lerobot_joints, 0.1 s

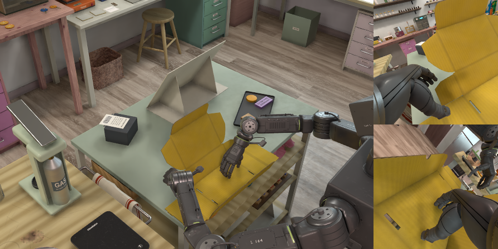R joints 66 28 -75 72 98 -64 -62, 558 -66 816, 6 -2 -100, -8 100 -2, 60, tips 13 3 105, 17 76 106, 4 77 105, -10 76 102, -23 78 91. L joints 60 46 -63 86 68 -45 38, 630 174 883, 2 -44 -90, -99 9 -6, 60, tips 13 -3 104, 18 -76 105, 3 -76 105, -10 -76 102, -23 -76 91. Torso joints 675. Base. Camera -111 968 2027, 52 -58 -62, -74 -68 1
{"right_j1.pos": 65.7, "right_j2.pos": 28.0, "right_j3.pos": -74.9, "right_j4.pos": 71.5, "right_j5.pos": 98.2, "right_j6.pos": -64.1, "right_j7.pos": -62.4, "right_grip.pos": 75, "right_thumb_x.pos": 13.2, "right_thumb_y.pos": 3.4, "right_thumb_z.pos": 104.9, "right_index_x.pos": 17.4, "right_index_y.pos": 75.8, "right_index_z.pos": 105.7, "right_middle_x.pos": 3.6, "right_middle_y.pos": 77.1, "right_middle_z.pos": 105.4, "right_ring_x.pos": -10.4, "right_ring_y.pos": 76.0, "right_ring_z.pos": 102.2, "right_little_x.pos": -23.5, "right_little_y.pos": 77.9, "right_little_z.pos": 90.6, "left_j1.pos": 59.7, "left_j2.pos": 46.3, "left_j3.pos": -63.4, "left_j4.pos": 86.1, "left_j5.pos": 68.4, "left_j6.pos": -44.7, "left_j7.pos": 37.8, "left_grip.pos": 75, "left_thumb_x.pos": 12.6, "left_thumb_y.pos": -3.0, "left_thumb_z.pos": 104.4, "left_index_x.pos": 17.6, "left_index_y.pos": -75.9, "left_index_z.pos": 105.3, "left_middle_x.pos": 3.4, "left_middle_y.pos": -76.0, "left_middle_z.pos": 105.2, "left_ring_x.pos": -10.2, "left_ring_y.pos": -76.4, "left_ring_z.pos": 101.9, "left_little_x.pos": -22.8, "left_little_y.pos": -76.3, "left_little_z.pos": 91.2, "t1.pos": 675.0, "forward.pos": 0.0, "left.pos": 0.0, "turn_left.pos": 0.0}

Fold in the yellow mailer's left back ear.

{"right_j1.pos": 65.7, "right_j2.pos": 27.5, "right_j3.pos": -75.8, "right_j4.pos": 70.9, "right_j5.pos": 96.9, "right_j6.pos": -64.0, "right_j7.pos": -62.0, "right_grip.pos": 71, "right_thumb_x.pos": 13.5, "right_thumb_y.pos": 3.3, "right_thumb_z.pos": 104.8, "right_index_x.pos": 18.2, "right_index_y.pos": 70.5, "right_index_z.pos": 106.2, "right_middle_x.pos": 3.6, "right_middle_y.pos": 76.0, "right_middle_z.pos": 105.3, "right_ring_x.pos": -10.5, "right_ring_y.pos": 75.9, "right_ring_z.pos": 102.2, "right_little_x.pos": -23.5, "right_little_y.pos": 77.7, "right_little_z.pos": 90.7, "left_j1.pos": 56.7, "left_j2.pos": 41.4, "left_j3.pos": -60.7, "left_j4.pos": 70.4, "left_j5.pos": 84.9, "left_j6.pos": -41.7, "left_j7.pos": 20.3, "left_grip.pos": 75, "left_thumb_x.pos": 12.8, "left_thumb_y.pos": -3.3, "left_thumb_z.pos": 104.4, "left_index_x.pos": 17.6, "left_index_y.pos": -75.5, "left_index_z.pos": 105.3, "left_middle_x.pos": 3.2, "left_middle_y.pos": -75.6, "left_middle_z.pos": 105.1, "left_ring_x.pos": -10.1, "left_ring_y.pos": -77.0, "left_ring_z.pos": 102.0, "left_little_x.pos": -23.0, "left_little_y.pos": -76.9, "left_little_z.pos": 91.1, "t1.pos": 674.4, "forward.pos": 0.0, "left.pos": 0.0, "turn_left.pos": 0.0}
